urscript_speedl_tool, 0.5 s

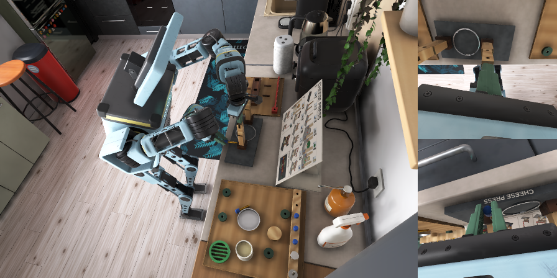R -109 1088 749, 63 76 -19, 29 0 96, 16. L -17 896 721, 0 100 -1, -45 -1 -89, 0. Base. Camera 2028, -14 81 57, 99 17 0

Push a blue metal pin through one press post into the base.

speedl(in_tool([-0.020, -0.003, 0.018, -0.01, 0.00, -0.01]), a=5) # right
rq_move(255) # right
speedl(in_tool([-0.002, 0.002, 0.032, 0.00, 0.00, 0.00]), a=5) # left
rq_move(254) # left
set_base([0.000, 0.000, 0.000])
